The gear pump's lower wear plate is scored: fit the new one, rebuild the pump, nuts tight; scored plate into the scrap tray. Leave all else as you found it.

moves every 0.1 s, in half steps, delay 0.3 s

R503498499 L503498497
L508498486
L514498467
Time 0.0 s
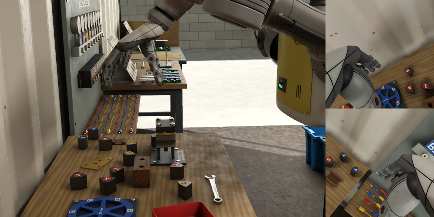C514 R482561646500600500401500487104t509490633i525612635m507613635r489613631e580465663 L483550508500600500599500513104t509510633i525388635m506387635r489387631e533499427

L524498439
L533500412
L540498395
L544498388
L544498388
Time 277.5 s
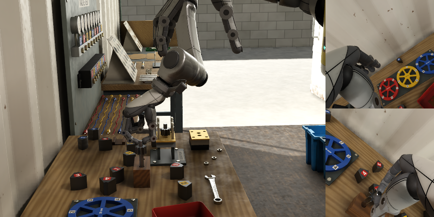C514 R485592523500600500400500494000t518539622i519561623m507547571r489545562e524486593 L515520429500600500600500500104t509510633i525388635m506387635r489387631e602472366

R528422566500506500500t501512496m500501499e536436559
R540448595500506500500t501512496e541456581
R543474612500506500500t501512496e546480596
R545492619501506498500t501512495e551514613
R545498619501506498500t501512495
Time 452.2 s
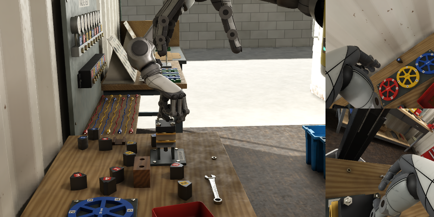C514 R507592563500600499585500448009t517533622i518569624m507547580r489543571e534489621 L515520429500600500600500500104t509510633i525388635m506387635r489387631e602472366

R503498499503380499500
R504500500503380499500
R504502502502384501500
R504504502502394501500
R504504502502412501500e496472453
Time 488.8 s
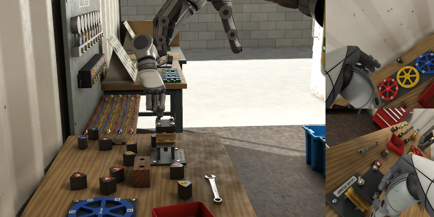C514 R496591578499600499542499409010t517532623i518569624m507547580r489543571e541491631 L515520429500600500600500500104t509510633i525388635m506387635r489387631e602472366

R503496499503384499500
R503496499503384499500e458490410
R503496499503384499500
R504498500503384499500e478482439
R504502500503384499500
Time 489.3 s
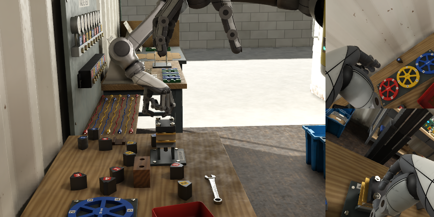C514 R497591578500600499600500491010t517532623i518569624m507547580r489543571e529493612 L515520429500600500600500500104t509510633i525388635m506387635r489387631e602472366

R503502499502386501500
R502504501502398501500
R502504501502416501500
R502502501502450501500
hold
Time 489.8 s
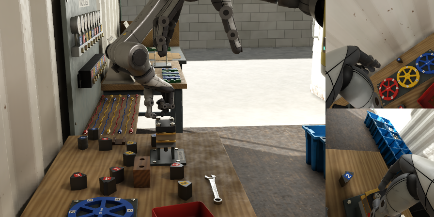C514 R497592577501600500559500581010t517532623i518569624m507547580r489543571e526485601 L515520429500600500600500500104t509510633i525388635m506387635r489387631e602472366

R502498501500496500500
hold
hold
R504498502499504502500t500503500i500498500
R503498503499506502500t501506500i501494500
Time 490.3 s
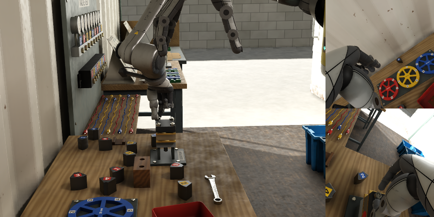C514 R497593577501600501531499595010t517532623i518569624m507547580r489543571e526483599 L515520429500600500600500500104t509510633i525388635m506387635r489387631e602472366

R503498503499508502500
R503498503500508500500t501506500i500494500
R504500502500510500500t501506500i500494500
R502502501500518500500t500503500i500494500
R501502503500542500500t501503498i501497498
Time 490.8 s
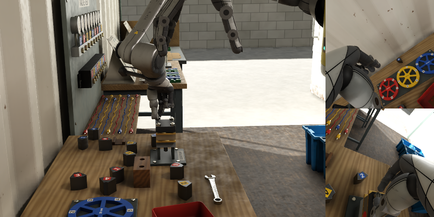C514 R497592577500600500536500593002t517537623i519564624m507547580r489543571e526483600 L515520429500600500600500500104t509510633i525388635m506387635r489387631e602472366

R501504503500568500500t500506497i501494496m500500498r500501499
R501506503499594502500m500500497r500501497
R501504503497610501500t501507498m500500497
R501504503497616501500t501507499m500500497r500500497
R501504503498618499500t501507499e517538551
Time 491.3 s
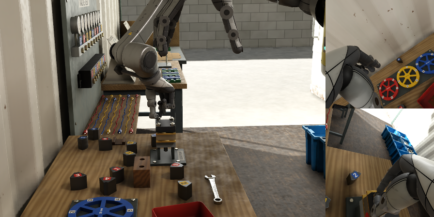C514 R497592577500600501561499579000t518539622i519562624m507547580r489543571e526487601 L515520429500600500600500500104t509510633i525388635m506387635r489387631e602472366

R501504503500618500500
R501504503500620500500
R503504503497618501500
R502506505497618501500
R502506505498618499500e560496584
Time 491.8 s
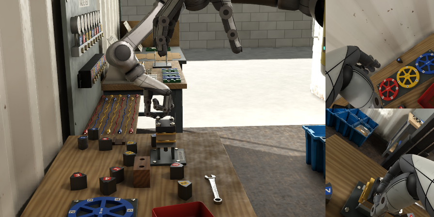C514 R496592577500600501598500478000t518540622i519562624m507547575r489544567e532497618 L515520429500600500600500500104t509510633i525388635m506387635r489387631e602472366

R503506503498620499500
R503506503499620502500
R503506503499618502500
R505506504497618501500
R504506502497618501500
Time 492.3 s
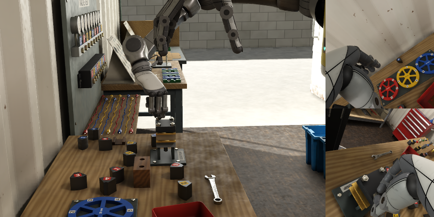C514 R496592577501600501527501404000t518540622i519562624m507547575r489544567e548494640 L515520429500600500600500500104t509510633i525388635m506387635r489387631e602473366

R504506500497618501500
R503504499497618501500e483444473
R501504498497620501500e475472472
R502504501500620500500e480526487
R506506502503618499500t501509497i500498499m500500499e478564495
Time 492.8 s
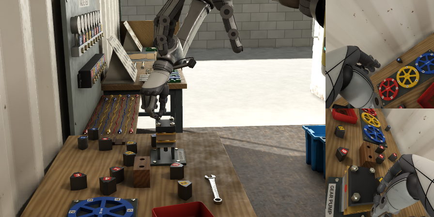C514 R496592578500600499429500429000t518539623i519562623m507547575r489544567e555482644 L515520429500600500600500500104t509510633i525388635m506387635r489387631e601473366

R507508503503618497500t501509497i500498499
R504506500503618499500i500499500
R503504499504616500500t501507498e428526424
R503502499504604500500
R502500501504586500500t501506498e451516436
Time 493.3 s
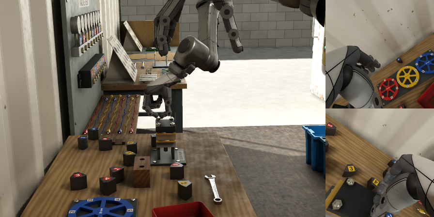C514 R497593578500600498404501528000t518540622i520557621m507547574r489544567e546491638 L516520429500600500600500501104t509510633i525388635m506387635r489387631e601472366

R501500503503552499500
hold
R502500505502504501500t501506498i500500501r500500499
Rt501507498i500499500
Rt501508497i500498499m500501499r500501498
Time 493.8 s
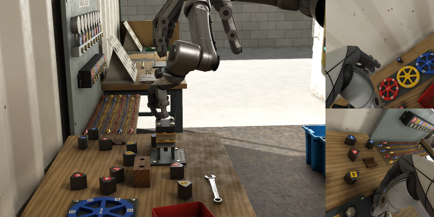C514 R497593577500600499446501584000t518541622i520556621m507547574r489544567e537494626 L515520428500600500600500500104t509510633i525388635m506387635r489387631e602473366

R501500503500500500500t501509497i500497499m500501498
R501498503t501510497i501496499r500501498
Rt501510496m500500498
Rt501511496i501495498r500501498
R500500504t501512495i501494497m500500498
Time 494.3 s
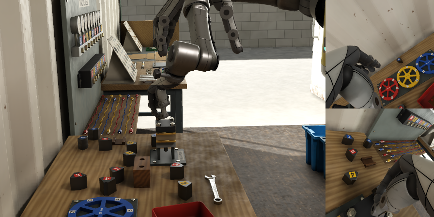C514 R497592577500600499447500585000t518542622i520555621m507548572r489545565e537494626 L515520429500600500600500500104t509510633i525388635m506387635r489387631e602473366

Rt501512495
R499500506500504500500t500505497i499501499m500500502r500499502
R499502508t499495499i498510502m500500507r500498506
R499502508502500501500t499490500i498515503m500499509r500497508
R499500506502494501500t499490500i498514503r500499506
R503498503500490500500i498512503
R504494502500480500500t500498500i499504500m499500502
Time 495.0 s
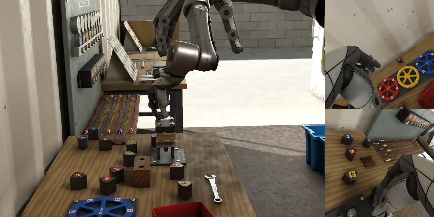C514 R497593577500600499448500585000t518541622i520556621m507547573r489545565e537494626 L515520429500600500600500500104t509510633i525388635m506387635r489387631e602473366

R504492502500454500500i500499500
R501492503500426500500t500501500e537486546
R502496505498402499500e555480565
R503498503498388499500m500501500
R503498503497382501500e570482569
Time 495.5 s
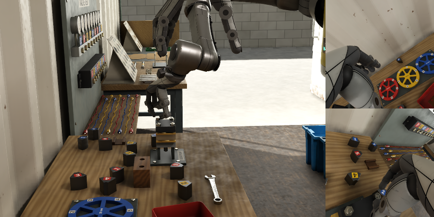C514 R497592578500600500428500570010t517532622i518570624m506546580r489544571e541492632 L515520429500600500600500500104t509510633i525388635m506387635r489387631e602473366

R501498503497382501500
R501498503497382501500
R501498503497382501500
R499498502498382499500
R500496500498382499500
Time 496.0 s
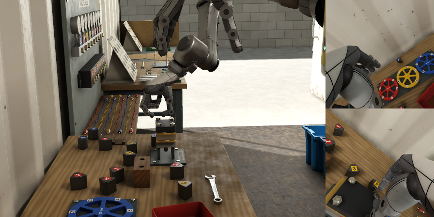C514 R497591578500600501401501486010t517532622i518570624m506547580r489544571e554488645 L515520429500600500600500500104t509510633i525388635m506387635r489387631e602472366

R499496497496382498500e454492456
R499496497496382498500e451532462
R501498503501382498500e447554460
R505500504501382498500
R504500502502382496500
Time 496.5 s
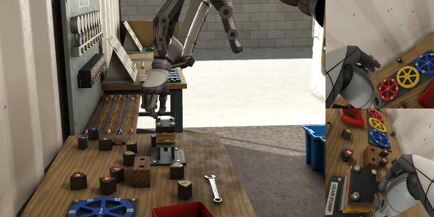C514 R496591577499600500464500407010t517532622i518570624m506547580r489544571e553483642 L515520429500600500600500500104t509510633i525388635m506387635r489387631e602473366

R503498499502382496500
R502496496503382499500e436532411
R502498496503382499500
R503498499503382499500
R503496499503382499500
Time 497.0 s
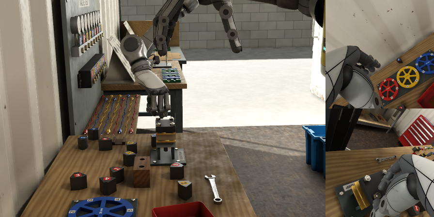C514 R497592578500600500572500431009t517533622i518570624m506547580r489544571e536493624 L515520429500600500600500500104t509510633i525388635m506387635r489387631e602473366

R504498500503382499500
R505498498503382499500e476470429
R503500499502382501500
R502502501502386501500
R502504501503398499500e495484476
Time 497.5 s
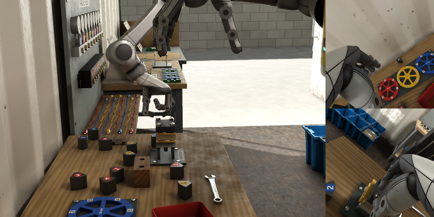C514 R497592578500600500595501530009t517533622i518570624m506547580r489544571e527490606 L515520429500600500600500500104t509510633i525388635m506387635r489387631e602473366

R502504501503420499500
R502502501500456500500
hold
hold
R502500501502504501500i500499500
